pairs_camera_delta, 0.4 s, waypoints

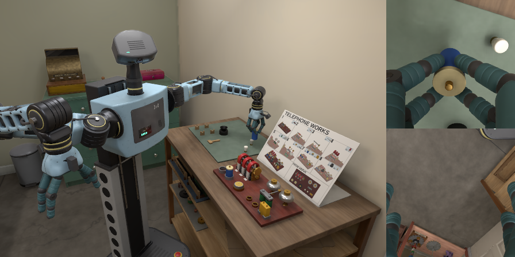R -312 169 660, 1 91 42, 53 -36 77, 112, tips 19 -66 131, 19 66 131, -19 66 131, -19 -66 131. L 352 13 1471, 2 91 42, -82 25 -52, 9, tips 19 11 130, 19 -14 131, -19 -12 130, -19 10 130. Base. Camera 735, -1 -91 -41

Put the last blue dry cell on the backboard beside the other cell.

R: position x=+0 y=+0 z=+0 rotation rx=+0.0 ry=+0.0 rz=-0.1 thumb thumb_x=+0 thumb_y=+0 thumb_z=+0 index index_x=+0 index_y=+0 index_z=+0 middle middle_x=+0 middle_y=+0 middle_z=+0 ring ring_x=+0 ring_y=+0 ring_z=+0 | L: position x=-103 y=+57 z=-115 rotation rx=-0.5 ry=+0.9 rz=+0.9 grip=-9 thumb thumb_x=-1 thumb_y=-6 thumb_z=-2 index index_x=+0 index_y=+11 index_z=-4 middle middle_x=+0 middle_y=+10 middle_z=-4 ring ring_x=+0 ring_y=-11 ring_z=-5 | base forward=+0 left=+0 turn_left=+0.0
